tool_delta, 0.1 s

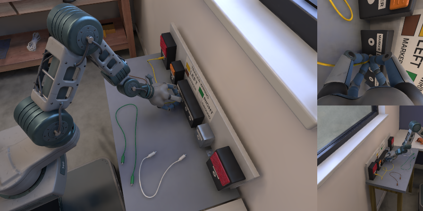R 87 695 483, 76 61 21, 60 -56 -57, 9, tips 0 -18 156, 11 0 154, 0 10 154, -16 0 156. Base. Camera 1556, 0 84 54, 100 0 0

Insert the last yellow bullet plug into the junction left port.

R502502503500500500491t500508497i494500497m500494497r512500495 B500500500
